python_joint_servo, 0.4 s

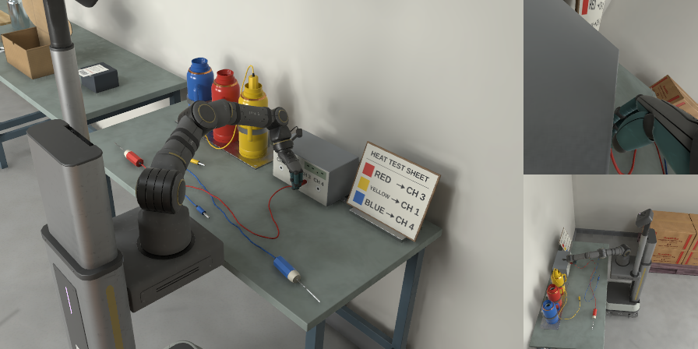R joints -38 70 -46 59 9 78 117, 560 37 55, 5 -2 -100, -31 -95 0, 0, tips 11 34 104, 18 48 106, 4 45 105. Torso joints 468. Base. Camera -561 -1078 1083, 56 64 -53, 75 -66 1
arm.servo_j([-0.664, 1.217, -0.798, 1.025, 0.162, 1.367, 2.041])
arm.gripper.move(0.000)
arm.move_thumb(0.011, 0.034, 0.104)
arm.move_index(0.018, 0.048, 0.106)
arm.move_middle(0.004, 0.045, 0.105)
torso.move(0.468)
base.move(0.000, 0.000, 0.000)

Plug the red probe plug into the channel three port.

arm.servo_j([-0.662, 1.218, -0.798, 1.023, 0.162, 1.367, 2.041])
arm.gripper.move(0.026)
arm.move_thumb(0.013, 0.020, 0.105)
arm.move_index(0.018, 0.058, 0.106)
arm.move_middle(0.004, 0.059, 0.105)
